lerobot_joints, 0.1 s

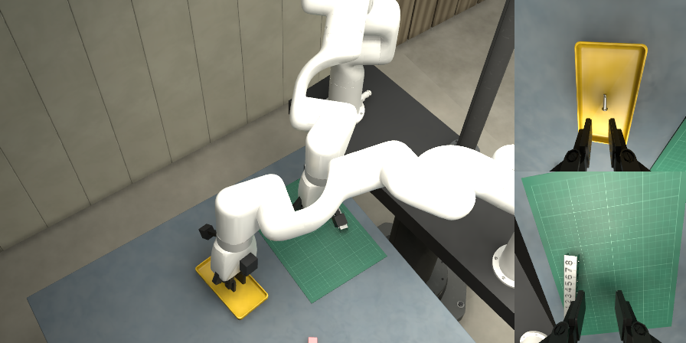R joints 50 1 -10 122 0 57 -37, 415 -35 67, 0 0 -100, 97 -23 0, 40. L joints 46 57 -34 46 21 78 -61, 680 -14 62, 13 8 -99, -99 -10 -14, 22. Camera 997 572 1451, -32 -47 -83, -79 61 -4
{"right_j1.pos": 49.9, "right_j2.pos": 0.9, "right_j3.pos": -10.1, "right_j4.pos": 122.4, "right_j5.pos": 0.2, "right_j6.pos": 56.9, "right_j7.pos": -37.1, "right_grip.pos": 44, "left_j1.pos": 45.7, "left_j2.pos": 56.6, "left_j3.pos": -34.3, "left_j4.pos": 46.0, "left_j5.pos": 21.2, "left_j6.pos": 78.4, "left_j7.pos": -61.3, "left_grip.pos": 24}

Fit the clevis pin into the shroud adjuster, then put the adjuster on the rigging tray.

{"right_j1.pos": 49.9, "right_j2.pos": -2.3, "right_j3.pos": -9.9, "right_j4.pos": 125.6, "right_j5.pos": -0.5, "right_j6.pos": 56.8, "right_j7.pos": -35.5, "right_grip.pos": 44, "left_j1.pos": 45.7, "left_j2.pos": 56.5, "left_j3.pos": -34.3, "left_j4.pos": 46.0, "left_j5.pos": 21.2, "left_j6.pos": 78.4, "left_j7.pos": -61.3, "left_grip.pos": 24}
